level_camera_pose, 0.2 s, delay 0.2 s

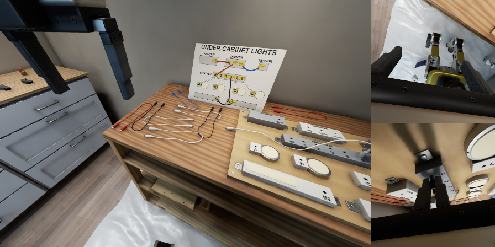R 604 339 239, -49 80 34, -56 1 -83, 10. L -149 86 186, 0 100 0, 99 0 -15, 110. Base. Head 8 41. Camera 400, 0 66 75, 100 0 0
R651585310451580534444501417010 L463522296500600500599500485110 B500500500 E500500

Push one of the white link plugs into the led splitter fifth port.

R651585310451581532444500417026 L463521297500600500599500485110
